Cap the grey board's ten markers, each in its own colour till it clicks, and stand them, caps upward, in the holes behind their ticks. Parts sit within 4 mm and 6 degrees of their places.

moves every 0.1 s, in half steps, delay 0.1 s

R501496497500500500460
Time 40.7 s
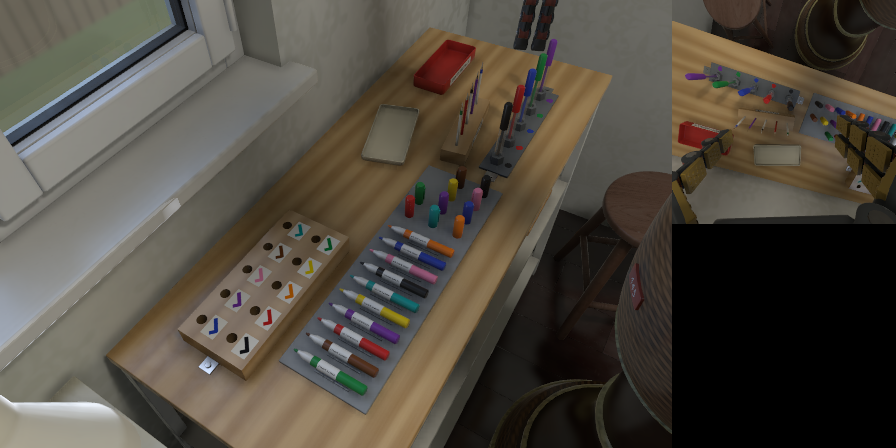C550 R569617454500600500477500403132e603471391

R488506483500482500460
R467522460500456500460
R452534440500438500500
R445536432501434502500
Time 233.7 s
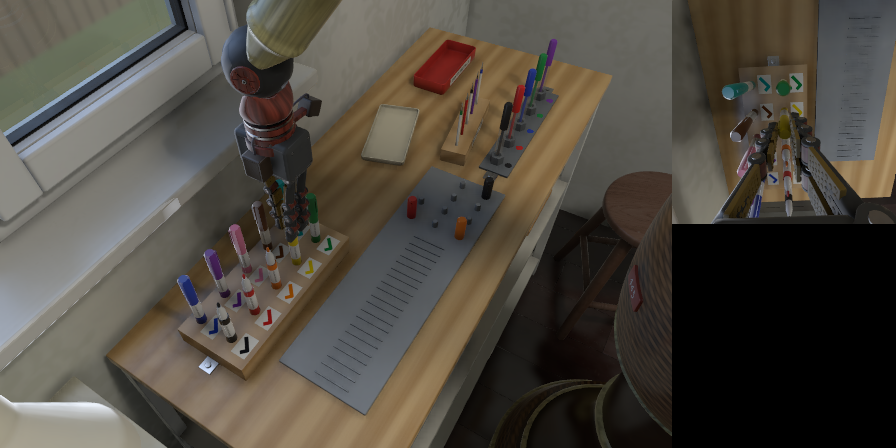C550 R470654387500600500583500444016e540509367

R504492498
hold
hold
hold
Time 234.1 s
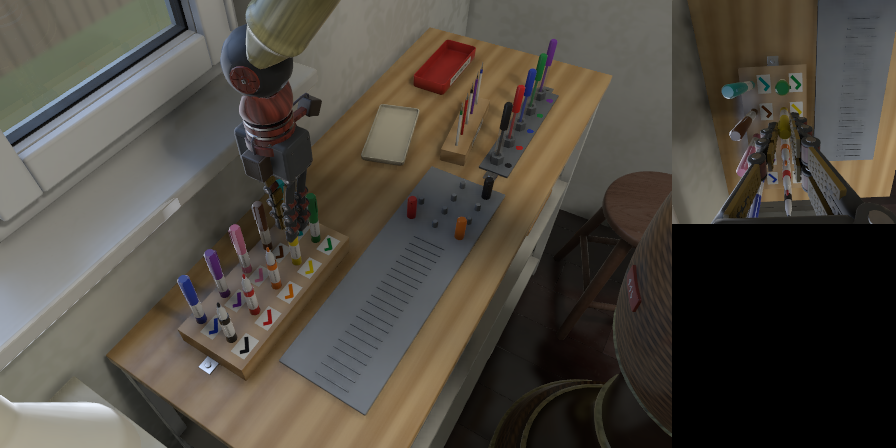C550 R470654386500600500583500444016e540508367

hold
hold
R503496501
R503494501
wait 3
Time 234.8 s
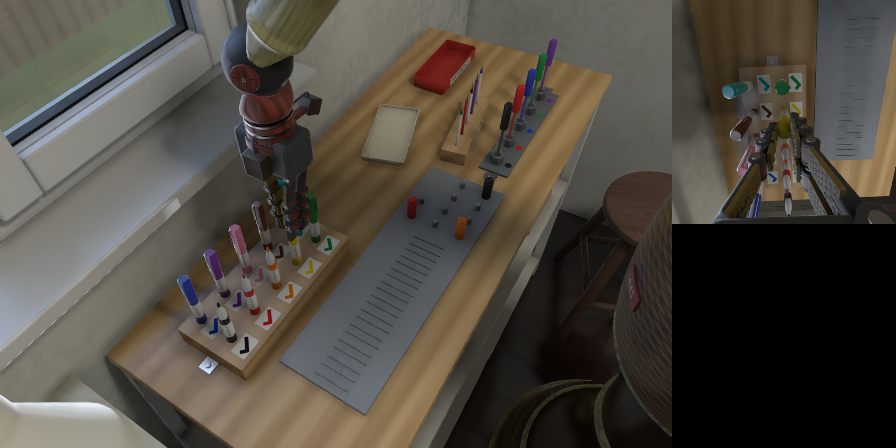C550 R470654387500600500583500444016e541508367

R503496501500500500511
hold
hold
hold
hold
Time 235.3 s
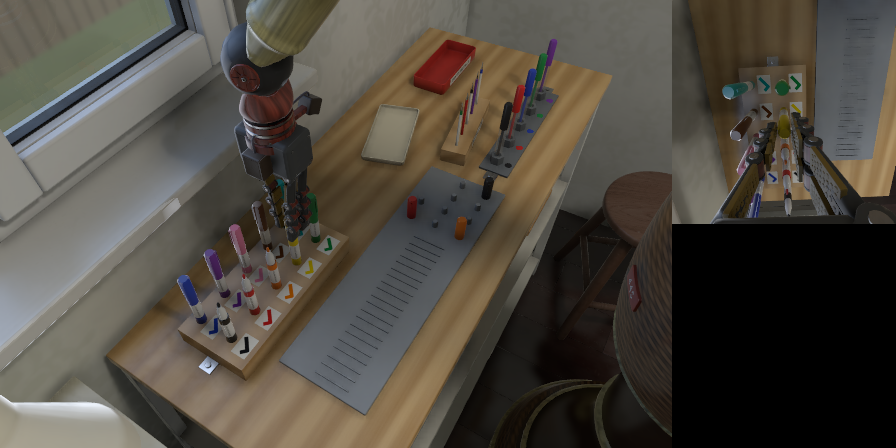C550 R470653387500600500583500444027e541508367

hold
R503482501
R503454501
R517444504
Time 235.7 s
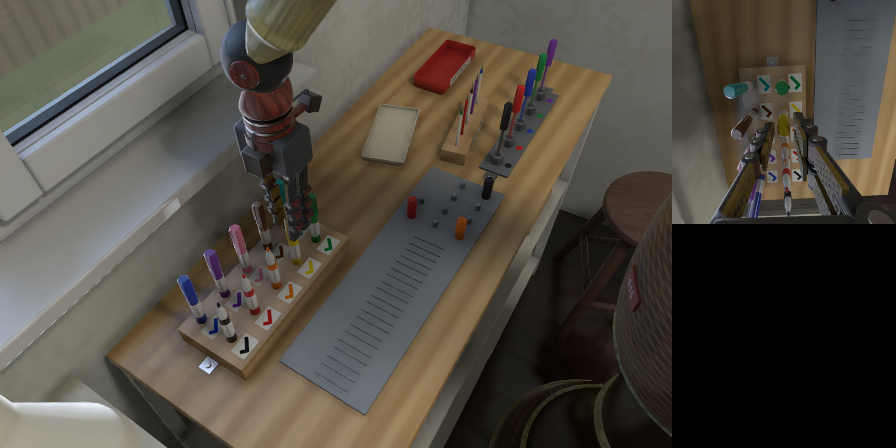C550 R470651387500600500583500444027e541507367

R545458509
R573480517
R591496524
R602512524
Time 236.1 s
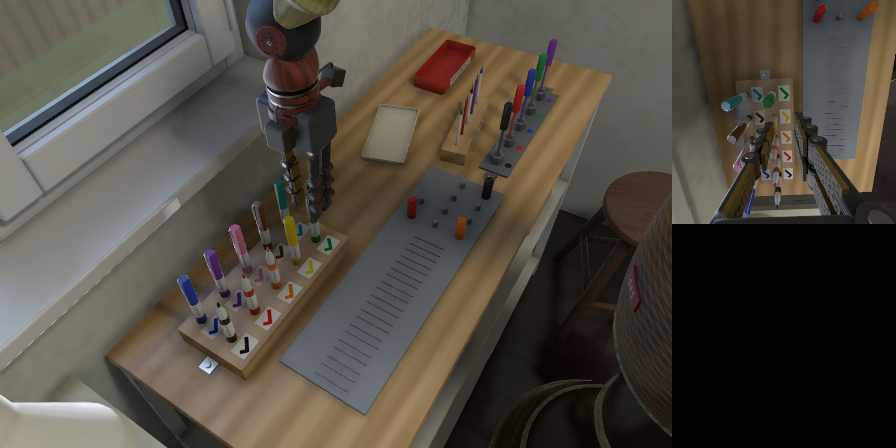C550 R481644389499600500583501444027e548498367

R604522525
R602528524
R602530524
R602534524
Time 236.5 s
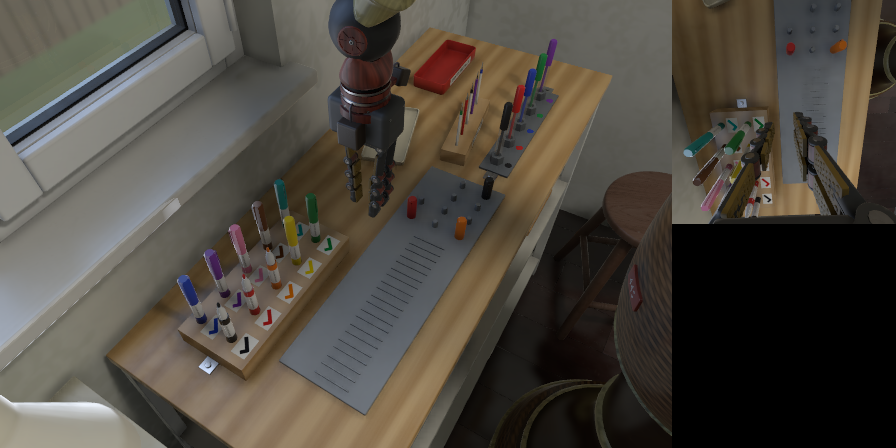C550 R506651395499600500583500444027e558492373

R601538522
R598542521
R598544521
R594546521
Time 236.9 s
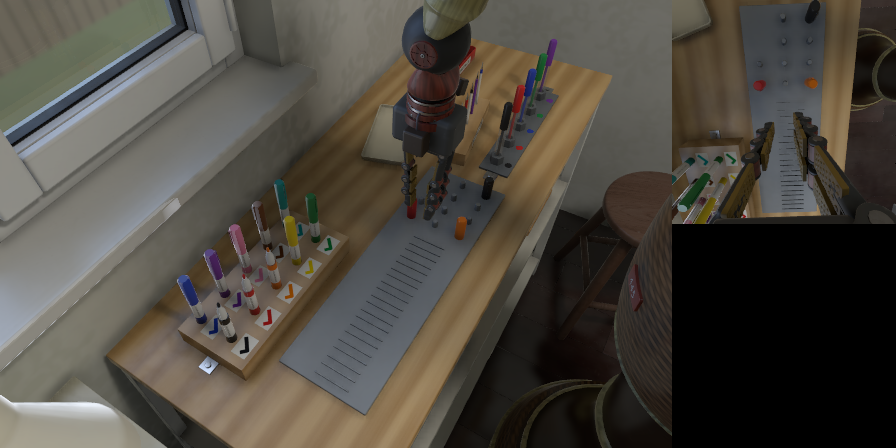C550 R525659400499600500583500444027e562493378

R589546518
R565536513
R531516506
hold
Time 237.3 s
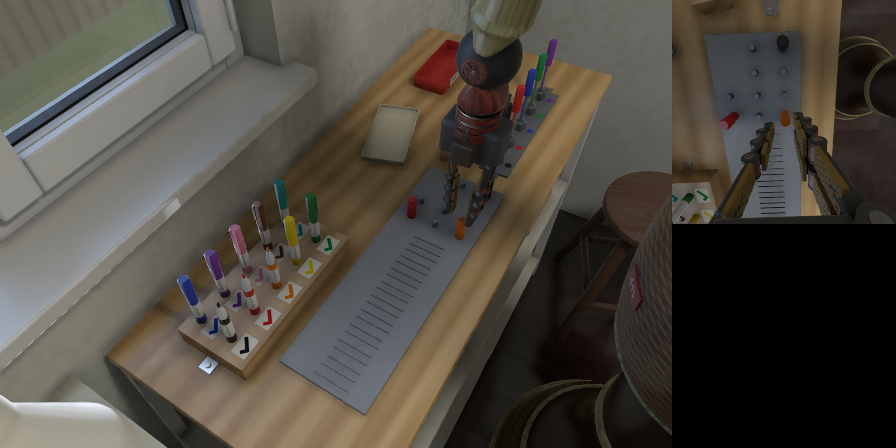C550 R541668404500600500583500444027e565499387

hold
hold
hold
R501496497
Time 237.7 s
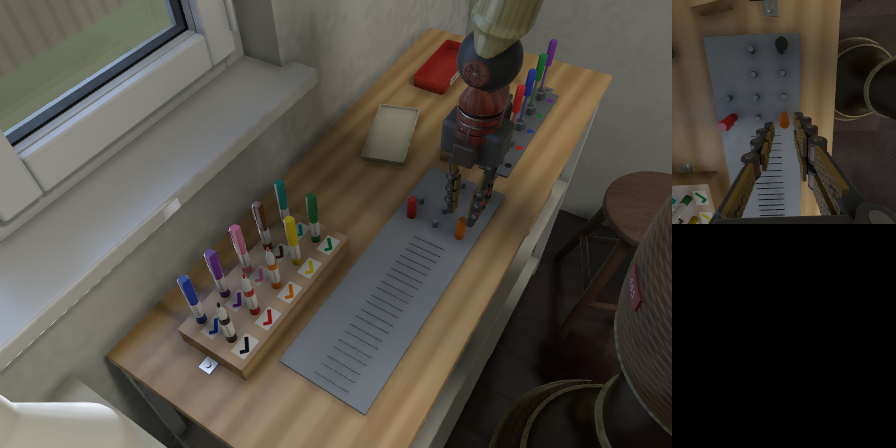C550 R541668404500600500583500444027e565499387

hold
R501498497
hold
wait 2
R502510499
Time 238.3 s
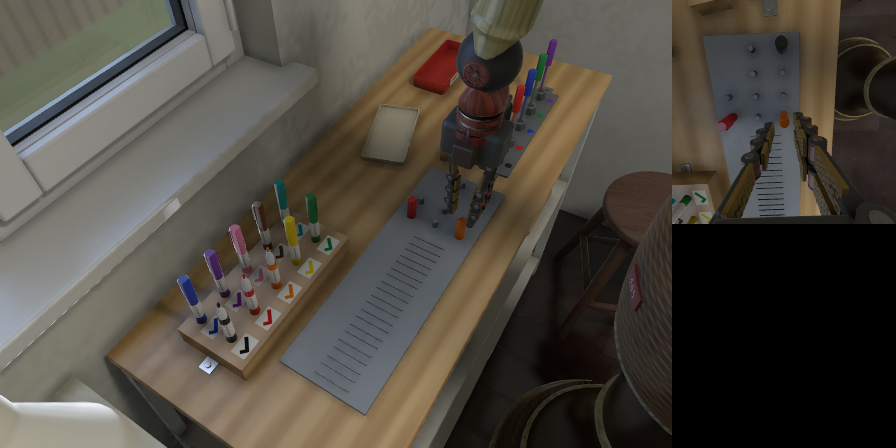C550 R541668403500600500583500444027e565499387

R504526498
R503534497
R499532498
R502524499
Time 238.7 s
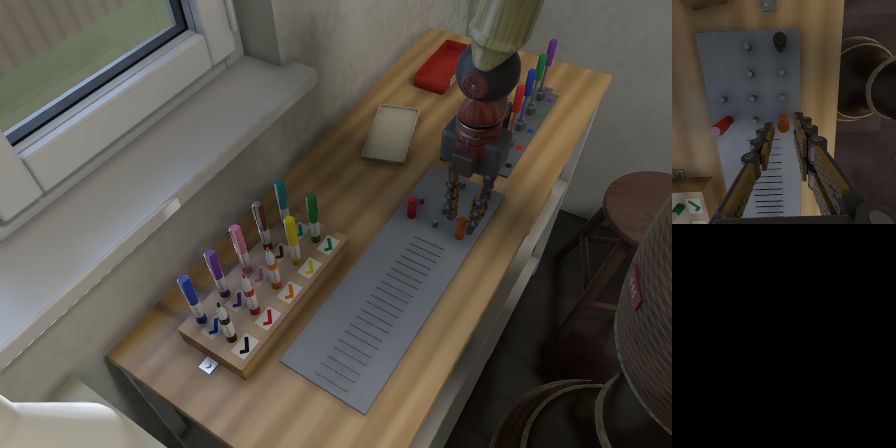C550 R541674403500600500583500444027e562503389

R502512499
hold
hold
R502496499500500500473
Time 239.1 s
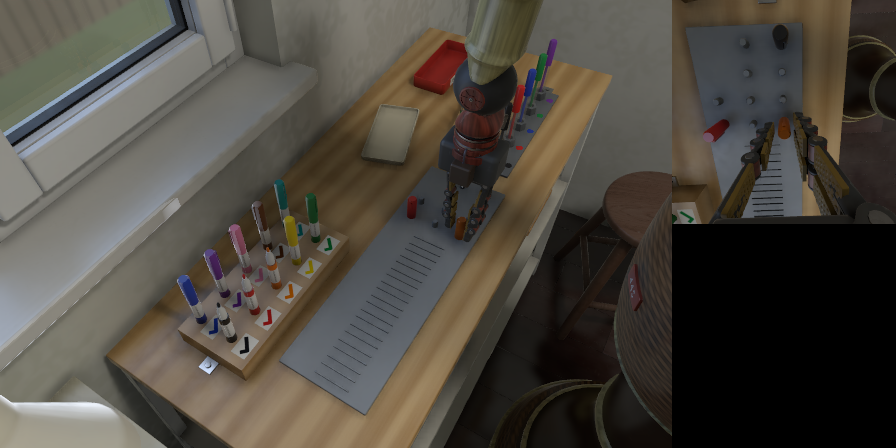C550 R541677403500600500583500444027e561506390

hold
hold
hold
hold
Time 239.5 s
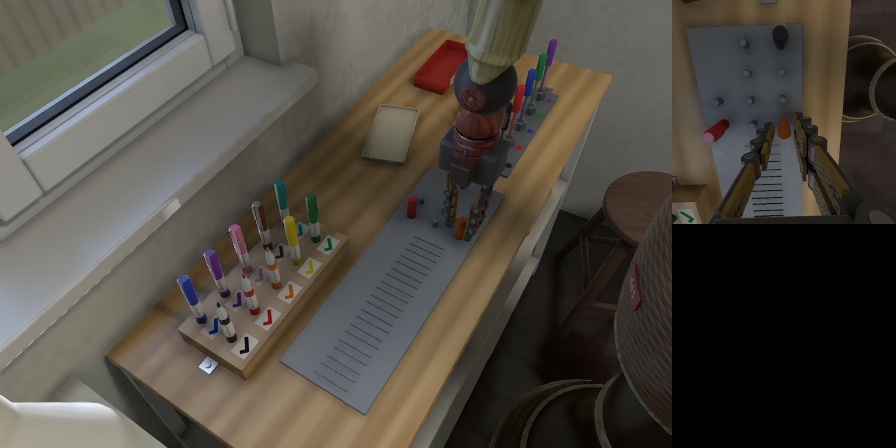C550 R541677403500600500583500444027e561506390

hold
hold
hold
hold
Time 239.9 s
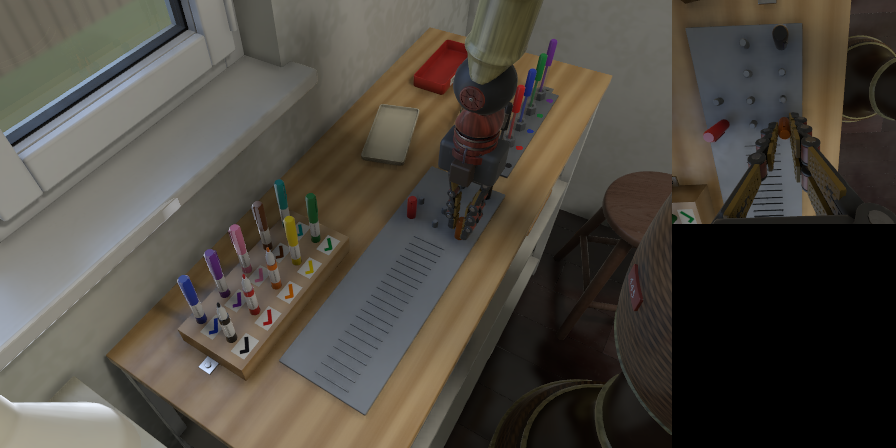C550 R541677403500600500583500444016e561506390

hold
hold
hold
R501468497
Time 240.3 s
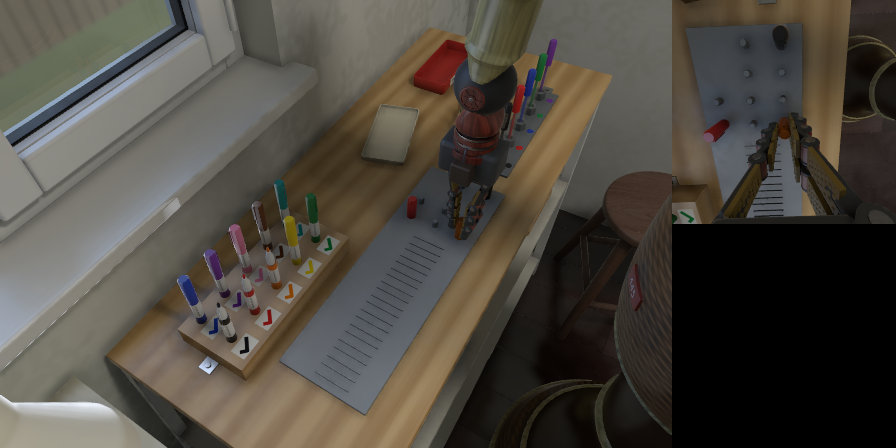C550 R541677403500600500583500444015e561506390

R498440496
R478428490
R455432482
R431438475
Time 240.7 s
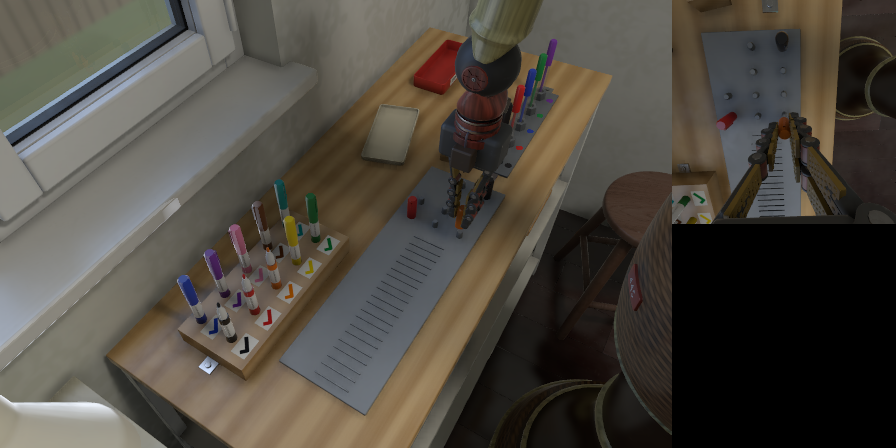C550 R539668402500600500583500444015e564498386

R416442471
R410448467
R409452465
R409458465
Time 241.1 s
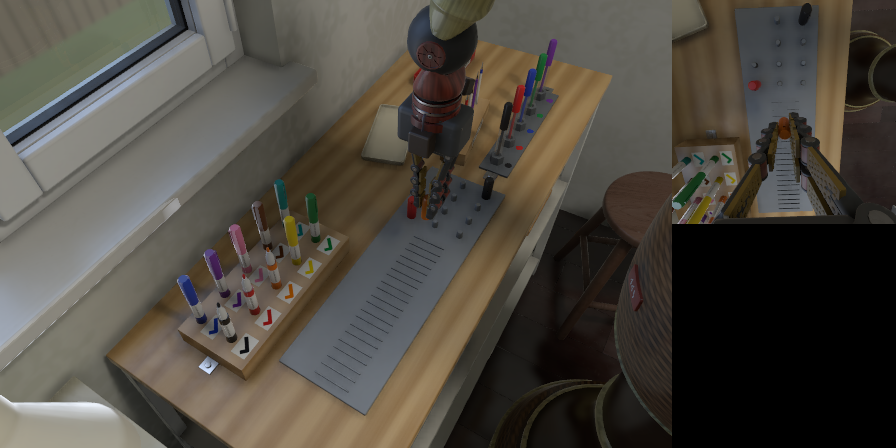C550 R519654395501600500583500444015e561491374

R407462466
R402466466
R402468466
R402472466
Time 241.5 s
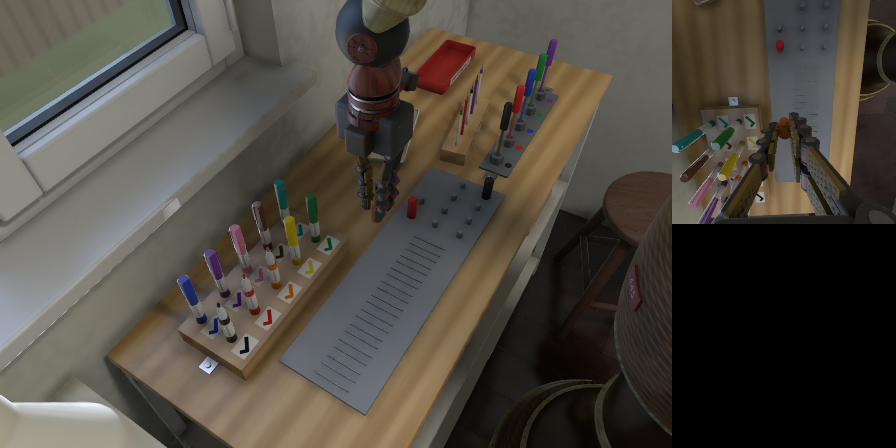C550 R501647388501600500583499444015e556491368

R402474466
R402478466
R402482466
R410488469
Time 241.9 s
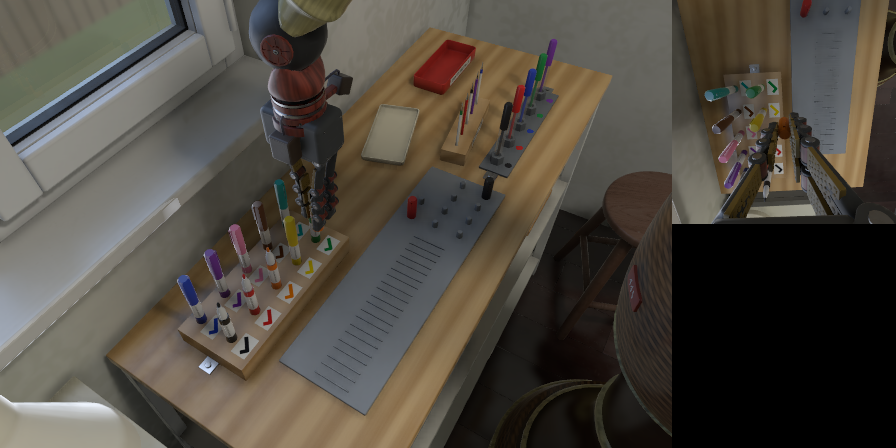C550 R476642380501600500583499444015e546498361

R424494474
R457496486
R488496497
hold
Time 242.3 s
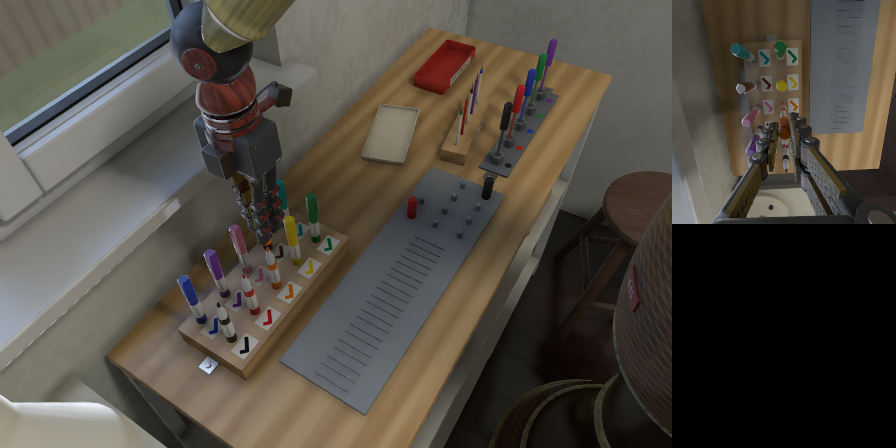C550 R462641375501600500583499444015e541503359

hold
hold
hold
hold
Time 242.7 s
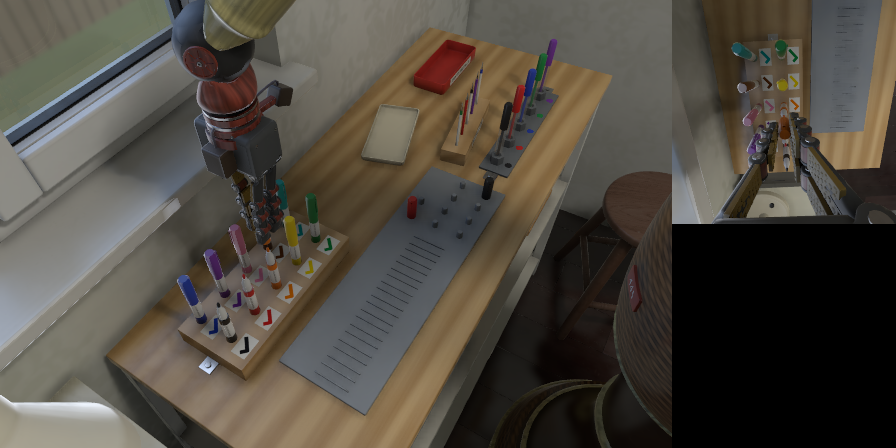C550 R462641375500600500583500444015e541503359

R503498503
hold
hold
hold
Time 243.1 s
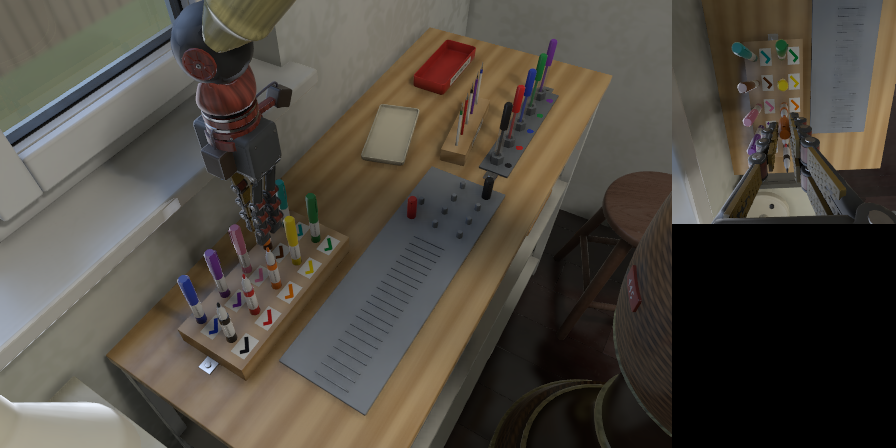C550 R462641375500600500583500444015e541503359

hold
R503522501
R503546501
R505554502
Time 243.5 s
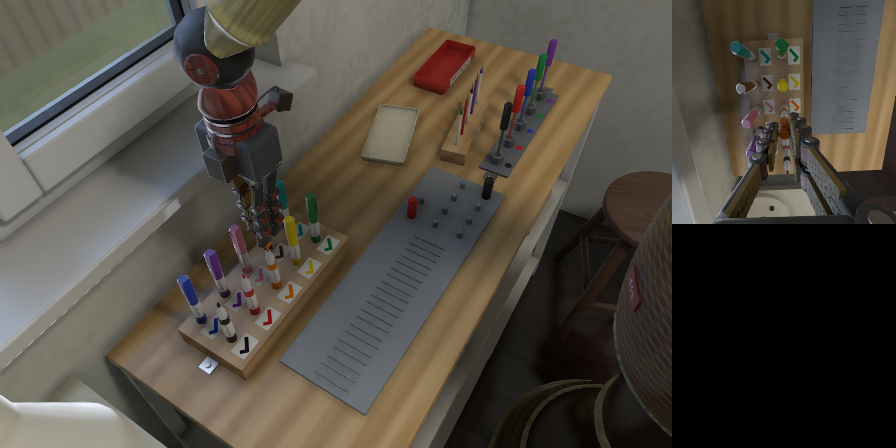C550 R463647375501600500583499444015e539507360

R501544502
R503532501
R504520500
R503510501
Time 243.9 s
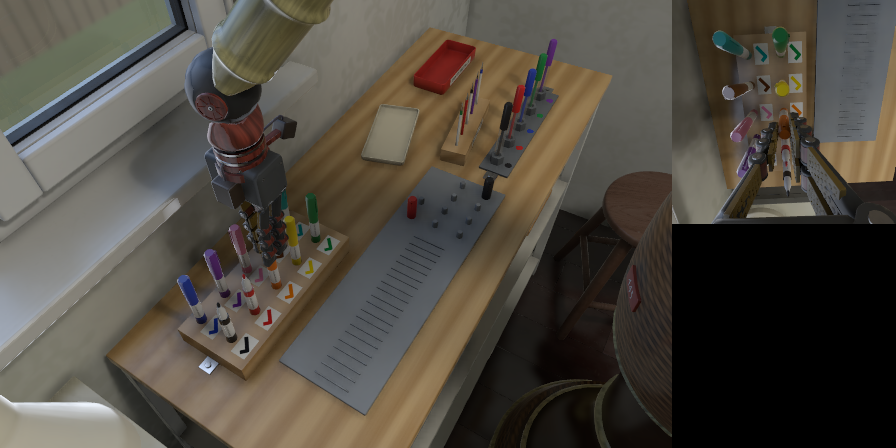C550 R462654375500600500583499444015e537511360

hold
R503502501
R503496501
R503494501
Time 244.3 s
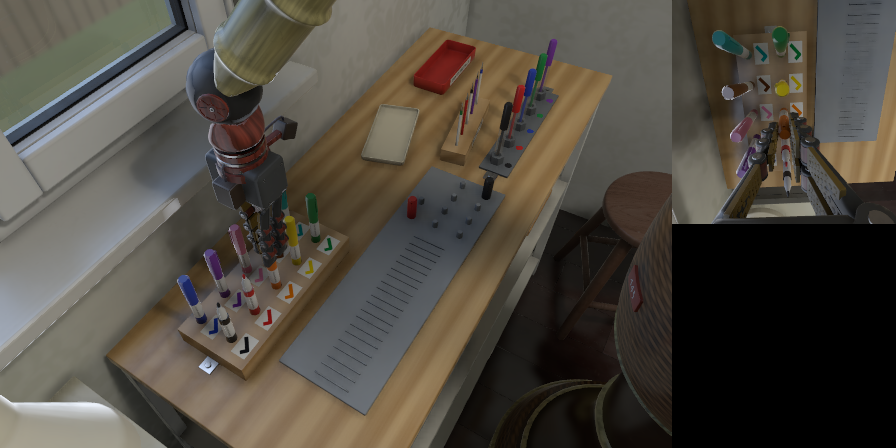C550 R462654375500600500583500444015e537512360

hold
hold
hold
R503494503
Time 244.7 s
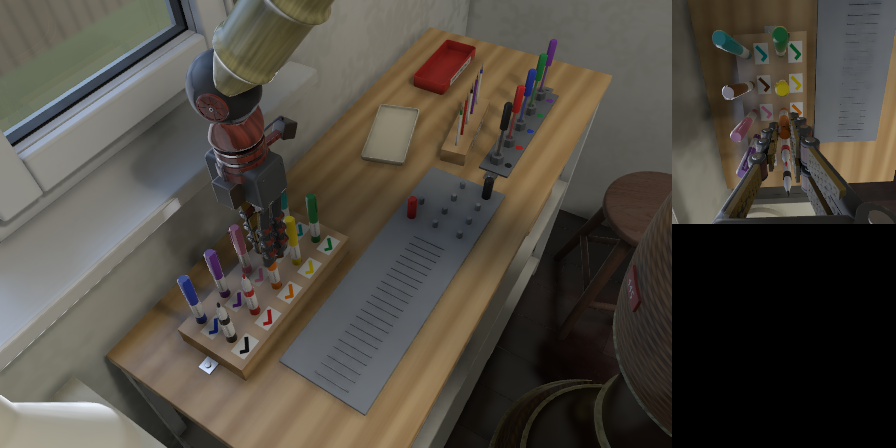C550 R462654375500600500583500444015e537511360

R503492503
hold
R503494501
hold
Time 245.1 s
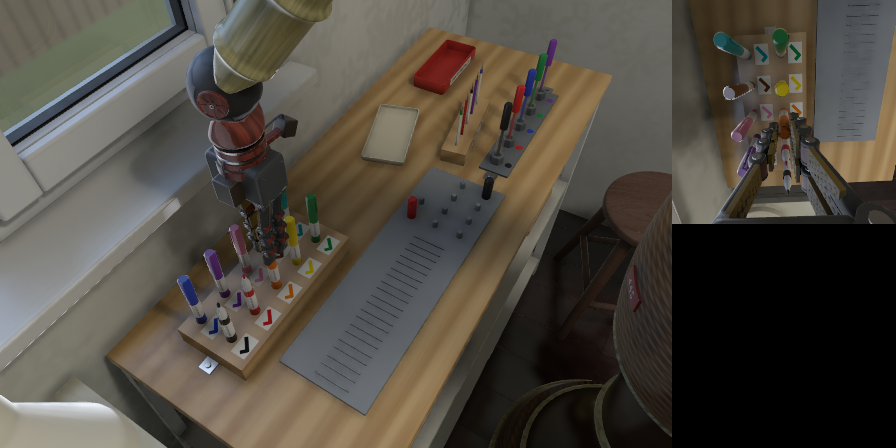C550 R462653375500600500583500444015e537511360

hold
R503496501501500502513
hold
R503496501500500500500
hold
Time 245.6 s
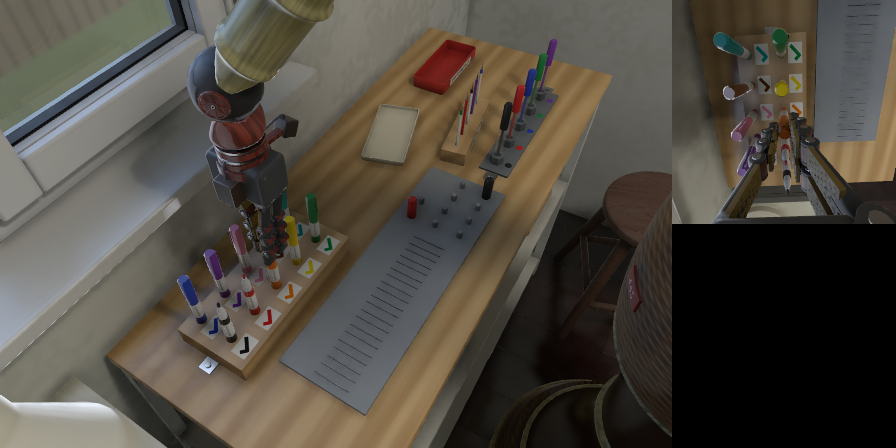C550 R462653375500600500583500444016e537510360

hold
hold
R503494501
R503472501
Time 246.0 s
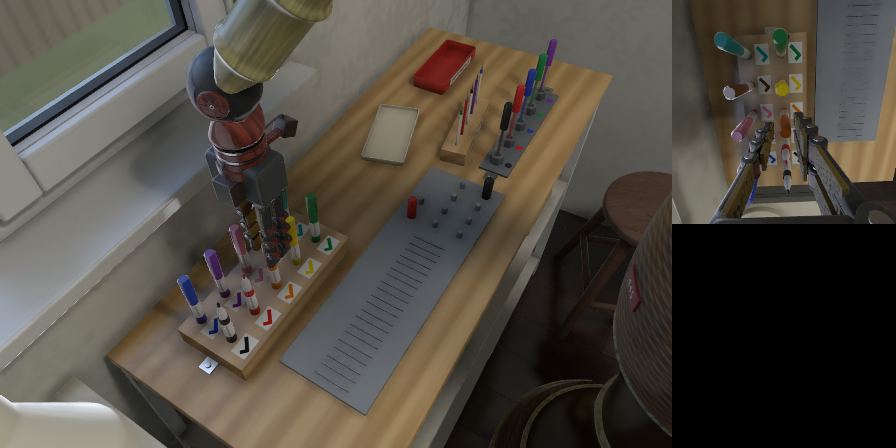C550 R462653375500600500583500444028e537511360

R505446502
R523444512
R550460526
R573482538
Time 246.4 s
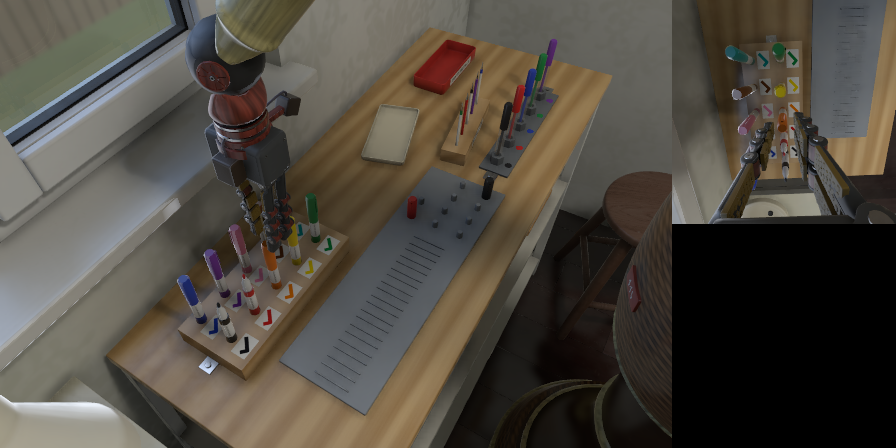C550 R468644378500600500583500444028e543502361

R585496546
R593510549
R595520553
R593528554
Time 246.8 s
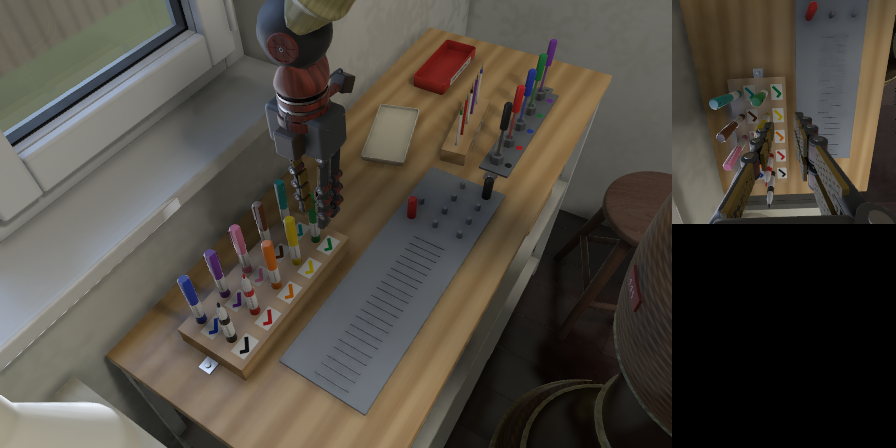C550 R484645387499600500583500444028e550496365

R588532553
R585536557
R583540560
R579546562
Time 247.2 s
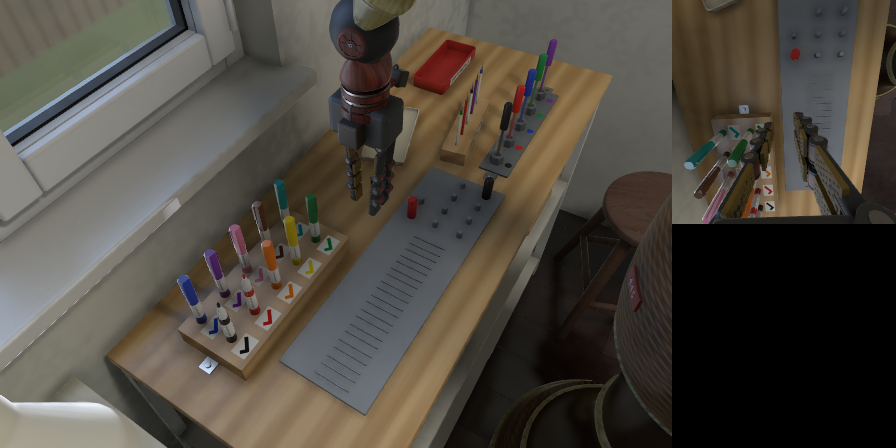C550 R505654401500600499583500444028e556496377

R571548563
R566552563
R559552562
R539534540
